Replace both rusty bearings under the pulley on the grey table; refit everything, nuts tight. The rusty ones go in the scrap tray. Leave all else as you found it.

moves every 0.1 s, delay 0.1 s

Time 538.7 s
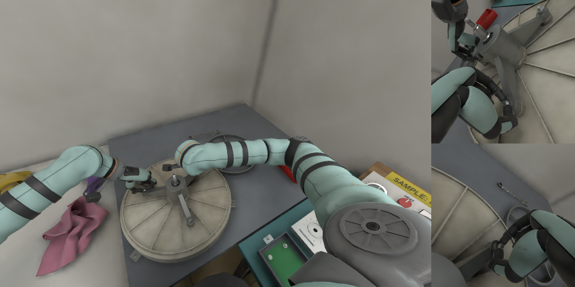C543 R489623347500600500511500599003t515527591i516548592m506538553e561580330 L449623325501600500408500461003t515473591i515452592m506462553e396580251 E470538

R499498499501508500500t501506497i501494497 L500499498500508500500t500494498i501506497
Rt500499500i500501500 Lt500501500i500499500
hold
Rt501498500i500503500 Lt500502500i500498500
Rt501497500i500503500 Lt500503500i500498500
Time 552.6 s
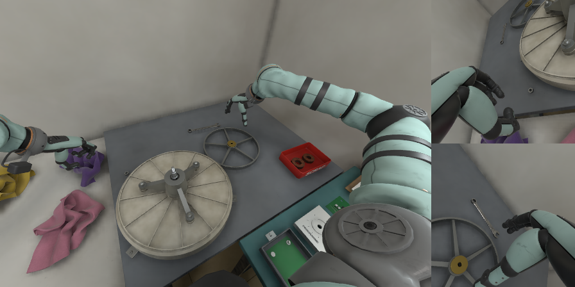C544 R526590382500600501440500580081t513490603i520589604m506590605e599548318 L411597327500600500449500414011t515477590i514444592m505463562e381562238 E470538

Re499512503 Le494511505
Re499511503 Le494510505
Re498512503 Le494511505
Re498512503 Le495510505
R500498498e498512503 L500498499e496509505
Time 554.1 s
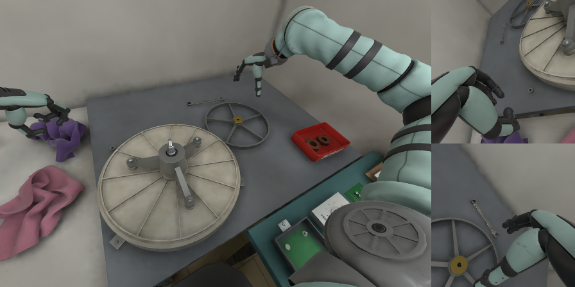C549 R532566371500600501441499581081t513490603i520589604m506590605e605535308 L418574317500600500448500414011t515477590i514444592m505463562e381549231 E470538

R499511498500499500500t500508501i500492501m500492500
R499523497500498500500t500505501i500493501m500495500
R499535497500497500500t500504501i500495500m500495500
R498541498499496500500t500502500m500495500
R498538498499497500500t500503500
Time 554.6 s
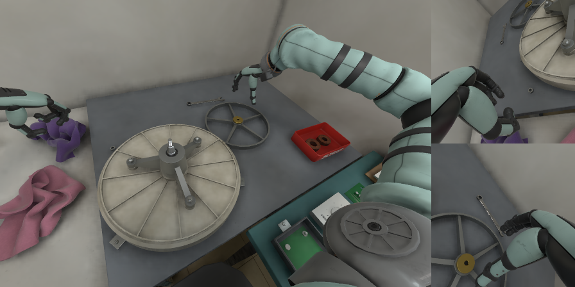C549 R532577370500600500439500579074t513495604i520580605m505583605e606538308 L418574317500600500448500414011t515477590i514444592m505463562e381549231 E470538

R499532498500498500500
R500526498
R500521498t500505501i500497501m500496500
R500511498t500501500i500501500m500501500
R500502499i500501500m500501500
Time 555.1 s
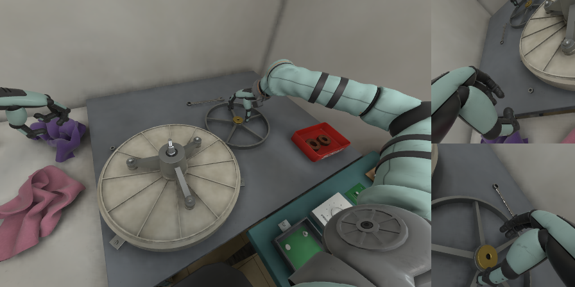C549 R531595370500600500436500577067t513499605i520578605m505578605e606544309 L418574317500600500448500414011t515477590i514444592m505463562e381549231 E470538

hold
hold
R500505499500502500500
R501512499500504500500
R501512499
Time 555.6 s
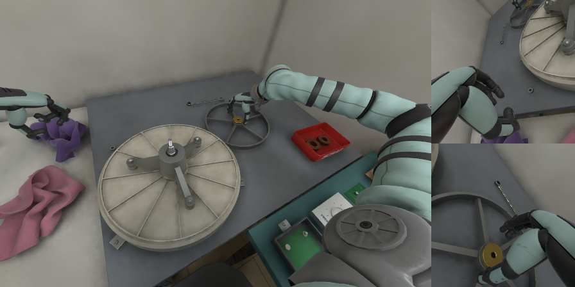C549 R531598370500600499438500578067t513499605i520579605m505579605e606545309 L418574317500600500448500414011t515477590i514444592m505463562e381549231 E470538

R501511499500501500500
R500510498
R500509498t500502500i500498500m500497500
Rt500504500i500496500m500495500
R500500499t500504500i500496500m500495500
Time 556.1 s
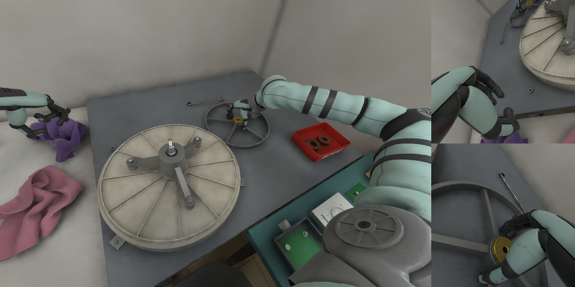C549 R532604370500600499439501579065t513500605i520578605m505577605e606548309 L418574317500600500448500414011t515477590i514444592m505463562e381549231 E470538

Rt500504500i500496500m500495500
Rt500504500i500496500m500495500
Rt500504500i500496500m500495500
Rt500504500i500496500m500495500
Rt500504500i500495500m500495500
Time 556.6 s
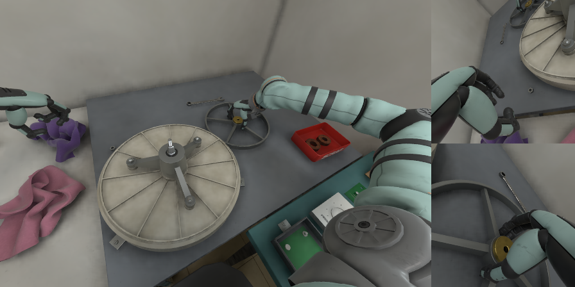C549 R532604370500600499439501579052t513506605i520571605m505570605e606549309 L418574317500600500448500414011t515477590i514444592m505463562e381549231 E470538

Rt500504500i500495500m500495500
Rt500504500i500495500m500495500
Rt500504500i500495500m500495500
Rt499504500i500498500m500494500
Rt499504500i500501500m500494500
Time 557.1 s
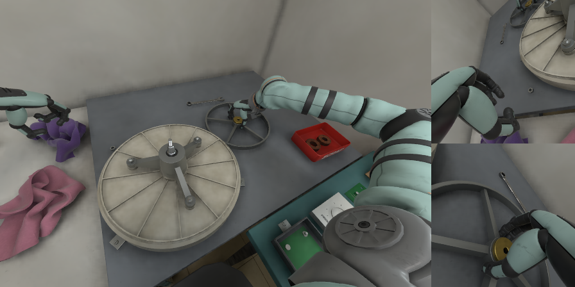C549 R532604370500600499439501579040t513512605i520565606m506564606e606549309 L418574317500600500448500414011t515477590i514444592m505463562e381549231 E470538

Rt500506499i500496499m500496498
Rt501519496i499489498m499491496
Rt502530491i499483496m499485494
Rt502532490i499483496m499483494
Rt502530491
Rt502532489i499483496m499481494
hold
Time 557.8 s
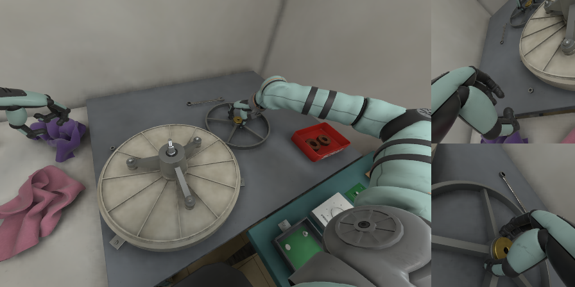C549 R532604370500600499439501579035t514515604i519562605m506563605e606549309 L418574317500600500448500414011t515477590i514444592m505463562e381549231 E470538

hold
hold
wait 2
Rt501530491i499486497m498483494
R500495499t500523494i500490498m498487496
R500492499
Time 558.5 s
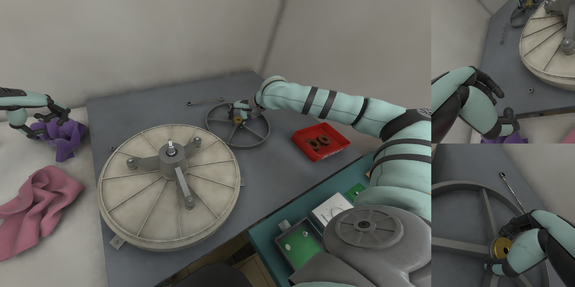C549 R532604370500600499439500579035t514515604i519561605m507563605e606549309 L418574317500600500448500414011t515477590i514444592m505463562e381549231 E470538

R500489499t501525493i500488497m499486495
R500487498t502528492i499486497m499484495
R500486498t502531490i499485496m498482493
R499483498t503533489i499484496m498481493
R499480498
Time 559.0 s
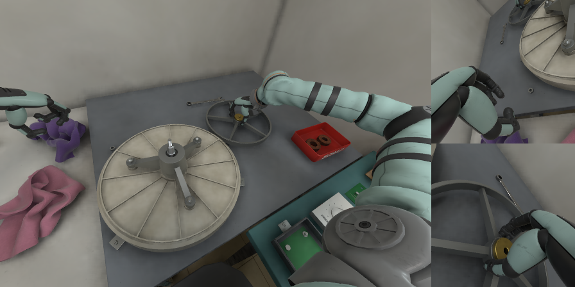C549 R532600370500600499439501579035t513514604i519561605m506563606e606546309 L418574317500600500448500414011t515477590i514444592m505463562e381549231 E470538

R500481498
R500487498
hold
hold
R500497499
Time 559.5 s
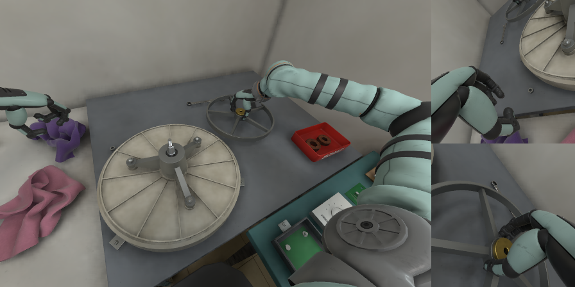C549 R532594370500600499439501579035t513514604i519561605m506563606e606544308 L418574317500600500448500414011t515477590i514444592m505463562e381549231 E470538

R500495499
R500485498
R500475498
R499469497
R498466496501501500500
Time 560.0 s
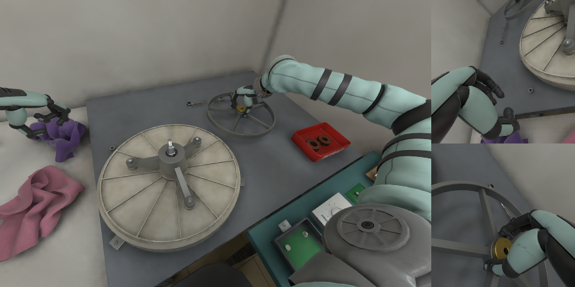C549 R532589370500600499439501579035t513514604i519561605m506563606e606542308 L418574317500600500448500414011t515477590i514444592m505463562e381549231 E470538

R495466493
R493467490500501499500
R489469485500502499500
R485470480500503500500
R481474476500504500500
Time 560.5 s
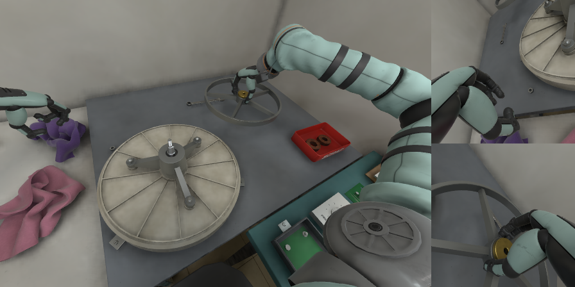C549 R528573366500600500441501581035t513514604i519561605m506563606e605537308 L418574317500600500448500414011t515477590i514444592m505463562e381549231 E470538

R478478472500504500500
R476481470500504500500
R476483470500504500500
R476484470500504500500
R476485469500504500500
